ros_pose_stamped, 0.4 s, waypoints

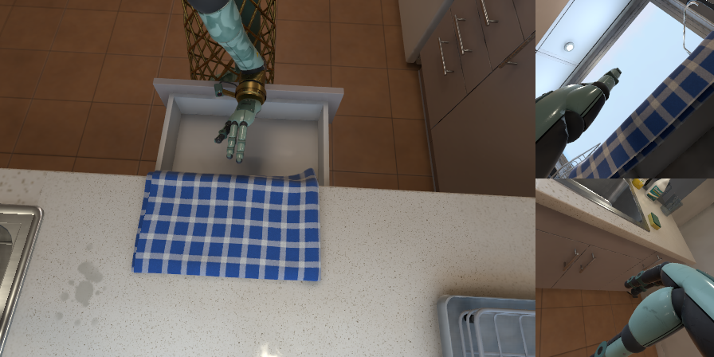R 428 5 1043, 0 0 -100, 100 0 0, 81, tips 13 -10 103, 18 89 104, 3 90 105. L 328 506 886, 57 56 -59, -43 -41 -81, 23, tips 48 -87 63, 22 -118 84, 4 -126 89. Camera 461 728 1457, -23 -24 -94, -74 67 1
right_pose: {position: {x: 0.4277, y: 0.0047, z: 1.0428}, orientation: {x: -0.707, y: -0.708, z: 0.001, w: 0.000}}
right_gripper: {position: 0.0806}
right_thumb: {thumb_x: 0.0126, thumb_y: -0.0103, thumb_z: 0.1033}
right_index: {index_x: 0.0178, index_y: 0.0890, index_z: 0.1043}
right_middle: {middle_x: 0.0034, middle_y: 0.0896, middle_z: 0.1053}
left_pose: {position: {x: 0.3283, y: 0.5064, z: 0.8857}, orientation: {x: -0.822, y: 0.348, z: -0.173, w: 0.416}}
left_gripper: {position: 0.0229}
left_thumb: {thumb_x: 0.0478, thumb_y: -0.0866, thumb_z: 0.0627}
left_index: {index_x: 0.0219, index_y: -0.1183, index_z: 0.0844}
left_middle: {middle_x: 0.0038, middle_y: -0.1260, middle_z: 0.0894}

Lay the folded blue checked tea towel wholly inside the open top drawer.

right_pose: {position: {x: 0.4276, y: 0.0047, z: 1.0428}, orientation: {x: -0.707, y: -0.708, z: 0.001, w: 0.000}}
left_pose: {position: {x: 0.3284, y: 0.5063, z: 0.8857}, orientation: {x: -0.822, y: 0.348, z: -0.173, w: 0.417}}
left_gripper: {position: 0.0806}
left_thumb: {thumb_x: 0.0209, thumb_y: 0.0055, thumb_z: 0.1049}
left_index: {index_x: 0.0179, index_y: -0.0924, index_z: 0.1033}
left_middle: {middle_x: 0.0038, middle_y: -0.0916, middle_z: 0.1054}
